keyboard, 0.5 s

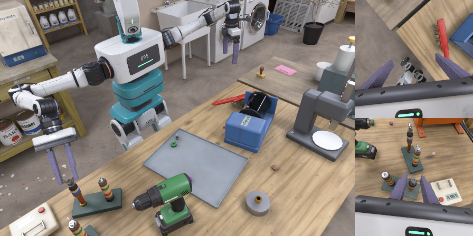R -434 647 494, 24 75 -62, -93 0 -36, 39. L 239 602 1230, 0 100 0, 21 0 -98, 128. Base. Camera 832, -6 64 77, 100 9 0

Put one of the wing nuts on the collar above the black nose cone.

R> d1 s1 e18 x6
